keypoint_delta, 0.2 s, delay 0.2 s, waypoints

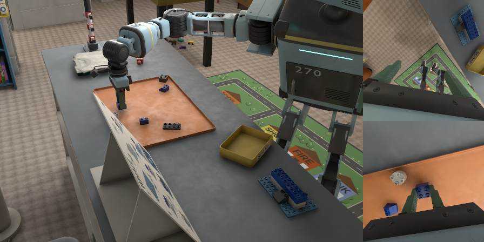R -229 744 1263, 0 100 -1, -40 1 92, 30. L 541 545 874, 0 100 0, -89 0 46, 110. Base. Camera 780, 0 55 84, 100 0 0

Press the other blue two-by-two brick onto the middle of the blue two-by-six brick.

R509462491489500527513500471 L500500500 B500500500
